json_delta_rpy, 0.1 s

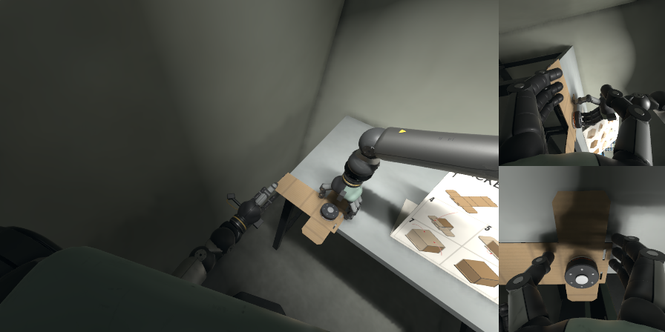R 555 -179 26, -1 0 -100, -38 -92 1, 91, tips 0 -54 144, 23 52 146, 0 55 146, -23 52 147. L 512 57 71, 90 -43 1, -12 -23 97, 60, tips 0 40 145, 23 -38 147, 0 -38 147, -23 -38 147. Base. Camera 127 21 686, 60 18 -78, 28 -96 0

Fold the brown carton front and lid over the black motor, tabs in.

{"right": {"position": {"x": 11.6, "y": -6.4, "z": -1.2}, "rotation": {"roll": -0.1, "pitch": 0.3, "yaw": -1.3}, "grip": 0.71}}
